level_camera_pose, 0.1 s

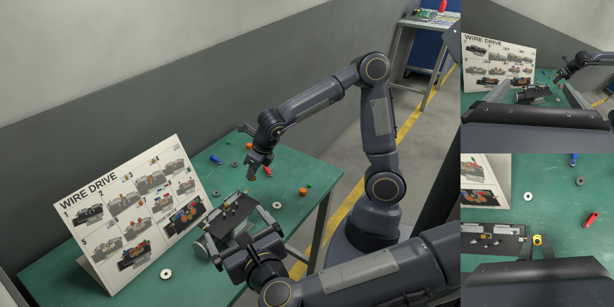R 55 700 852, -24 96 16, 53 0 85, 17. L -1 520 463, -33 21 92, 89 -26 38, 110. Base. Camera 1664, -1 59 81, 100 2 0
R514675463476596516553500585017 L500630366467521592589474538110 B500500500

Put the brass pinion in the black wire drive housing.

R508673450474596512544500590009
